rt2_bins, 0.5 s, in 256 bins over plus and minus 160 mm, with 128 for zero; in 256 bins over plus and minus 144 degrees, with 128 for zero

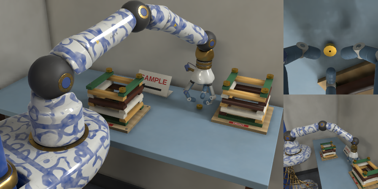R 665 -112 833, 0 0 -100, 67 -74 0, 37, tips 0 -26 132, 23 13 132, -23 14 132. Base. Camera -395 -641 1463, 70 55 -46, 61 -79 0

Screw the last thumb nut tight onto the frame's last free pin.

0 128 128 105 128 128 128 188 128 128 128 128 128 128 128 128 128 128 128 128
